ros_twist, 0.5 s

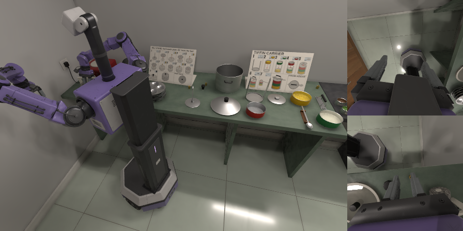R 556 -131 136, -3 30 -95, 93 37 9, 30. L 502 241 250, 0 0 -100, 0 -100 0, 94. Base. Camera -675 474 871, 42 -59 -69, -85 -53 -6

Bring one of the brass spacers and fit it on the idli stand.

right_twist: {linear: {x: 0.046, y: -0.004, z: -0.102}, angular: {x: 0.16, y: 0.12, z: -0.69}}
right_gripper: {position: 0.030}
left_twist: {linear: {x: 0.000, y: 0.000, z: 0.000}, angular: {x: 0.00, y: 0.00, z: 0.00}}
left_gripper: {position: 0.094}
cmd_vel: {linear: {x: 0.000, y: 0.000}, angular: {z: 0.000}}
